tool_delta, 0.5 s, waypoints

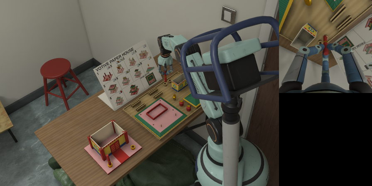R 47 1228 1444, -2 100 10, -83 -7 55, 8, tips 0 -11 146, 11 6 145, -10 6 146. Base. Camera 1376, -7 69 72, 100 10 0

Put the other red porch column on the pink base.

R620481482502501500492t500514492i482490489m517490489 B500500500
